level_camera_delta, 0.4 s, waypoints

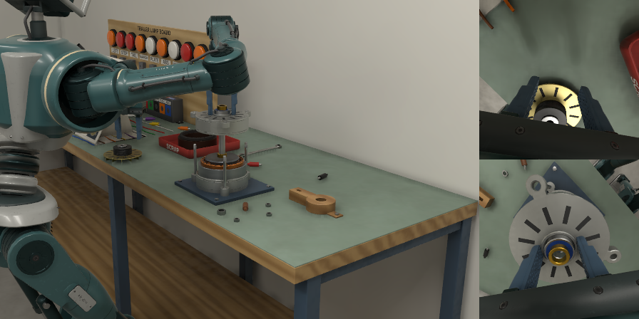R -45 347 1574, 1 100 0, -100 1 -2, 49. L -355 508 1931, 1 100 0, 99 -1 -16, 56. Base. Camera 1412, 0 29 96, 100 0 0

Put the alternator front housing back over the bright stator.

R500544500500500500490 L500500500500500500500 B500500500
